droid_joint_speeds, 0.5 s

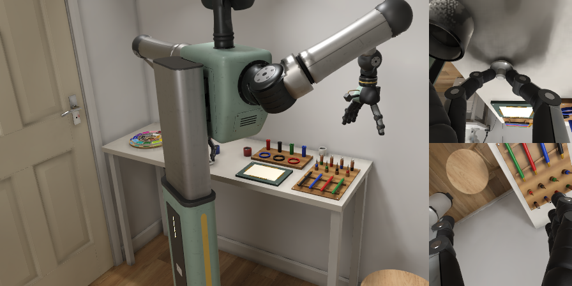R joints 125 28 -124 106 -66 25 74, 522 -156 274, 0 0 -100, 0 100 0, 126, tips 0 -75 145, 23 74 147, 0 74 147, -23 74 147. L joints 59 111 -117 126 -30 4 -72, 170 401 27, 9 -39 -92, 96 28 -3, 12, tips 0 16 145, 23 -102 130, 0 -14 147, -23 -102 129. Torso joints 767. Base. Camera -577 -1132 797, 42 83 -38, 88 -47 -6

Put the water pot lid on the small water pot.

[0.00, 0.00, 0.00, 0.00, 0.00, 0.00, 0.00, 0.00, 0.000, 0.000, 0.000, 0.000, 0.000, 0.000, 0.000, 0.000, 0.000, 0.000, 0.000, 0.000, 0.10, 0.16, 0.17, 0.18, -0.23, 0.00, 0.20, 1.00, 0.000, -0.003, -0.002, 0.000, 0.008, 0.008, 0.000, 0.005, -0.002, 0.000, 0.010, 0.010, 0.001, 0.000, 0.000, 0.000]
